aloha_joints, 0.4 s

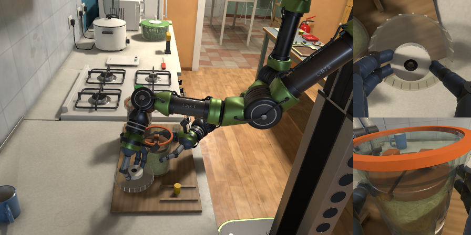R joints -17 -5 75 106 -37 -18, 586 -15 107, 97 21 -16, 21 -98 0, 120, tips 0 -69 145, 12 68 146, -12 68 146. L joints -16 33 59 -39 -81 -103, 675 118 122, 0 -1 -100, 53 85 0, 47, tips 0 32 145, 12 -33 146, -12 -32 146. Torso joints 798. Base. Camera 669 843 774, -14 -84 -53, -99 13 6
[-0.285, 0.568, 1.032, -0.674, -1.416, -1.794, 0.38, 0.000, 0.032, 0.145, 0.012, -0.033, 0.146, -0.012, -0.032, 0.146, -0.291, -0.084, 1.310, 1.843, -0.645, -0.321, 0.95, 0.000, -0.069, 0.145, 0.012, 0.068, 0.146, -0.012, 0.068, 0.146, 0.798, 0.000, 0.000, 0.000]

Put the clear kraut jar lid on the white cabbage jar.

[-0.341, 0.613, 1.285, -0.700, -1.812, -1.789, 0.26, 0.000, 0.016, 0.140, 0.012, -0.019, 0.143, -0.012, -0.019, 0.144, -0.291, -0.085, 1.312, 1.843, -0.645, -0.320, 0.95, 0.000, -0.069, 0.145, 0.012, 0.068, 0.146, -0.012, 0.068, 0.146, 0.798, 0.000, 0.000, 0.000]
